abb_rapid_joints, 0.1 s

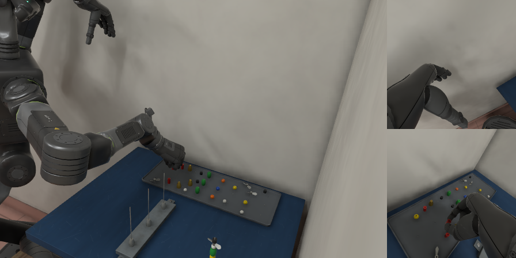R joints 112 88 -120 126 -134 56 -88, 437 -375 75, 17 27 -95, 84 -54 0, 0, tips 15 37 124, 16 58 125, 6 44 64, -10 41 58, -22 41 52. L joints 161 -11 -92 72 119 -115 104, 299 -96 468, 1 10 -99, -85 -52 -6, 96, tips 15 12 123, 21 -106 124, 4 -106 125, -13 -107 122, -28 -104 102. Torso joints 242. Base. Camera -30 -1172 693, 50 74 -45, 84 -54 6
T_ROB_R: MoveAbsJ [111.8,88.2,-120.0,126.4,-134.1,55.6,-87.6], vmax, fine, tool0;
T_ROB_R: g_MoveTo 0.0;
T_ROB_R: Set_thumb [15.2,37.4,123.8];
T_ROB_R: Set_index [16.3,57.5,124.9];
T_ROB_R: Set_middle [6.4,44.4,64.5];
T_ROB_R: Set_ring [-10.0,41.1,57.6];
T_ROB_R: Set_little [-21.6,40.8,52.2];
T_ROB_L: MoveAbsJ [160.8,-10.6,-92.3,71.9,118.6,-115.1,104.5], vmax, fine, tool0;
T_ROB_L: g_MoveTo 96.0;
T_ROB_L: Set_thumb [15.0,12.0,123.1];
T_ROB_L: Set_index [21.1,-105.7,124.2];
T_ROB_L: Set_middle [4.0,-106.2,125.3];
T_ROB_L: Set_ring [-12.5,-106.9,121.5];
T_ROB_L: Set_little [-28.1,-104.4,102.2];
Set_torso [241.7];
Set_base [0.0,0.0,0.0];

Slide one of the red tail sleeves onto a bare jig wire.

T_ROB_R: MoveAbsJ [115.7,97.5,-113.6,131.1,-126.9,63.8,-94.9], vmax, fine, tool0;
T_ROB_R: Set_thumb [15.7,43.0,122.3];
T_ROB_R: Set_index [16.8,52.3,123.3];
T_ROB_R: Set_middle [6.3,44.4,64.4];
T_ROB_R: Set_ring [-10.5,41.5,57.2];
T_ROB_R: Set_little [-21.2,40.7,52.1];
